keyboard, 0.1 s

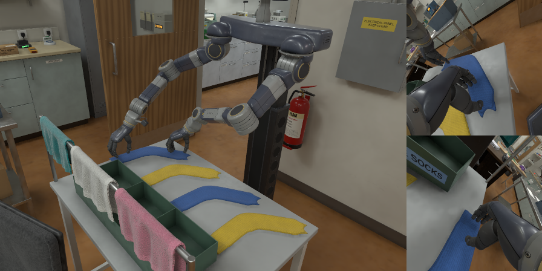R -362 758 1242, 0 100 0, -77 0 -63, 46, tips 15 16 124, 21 77 125, 4 77 125, -12 78 122, -27 80 109. L -93 758 1292, 0 100 -1, 95 0 -30, 46, tips 15 -16 124, 21 -77 125, 4 -78 126, -12 -78 122, -27 -80 109. Base. Camera 794, 2 46 89, 100 -4 0

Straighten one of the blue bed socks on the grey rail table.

R> f5 x1 L> f5 x1
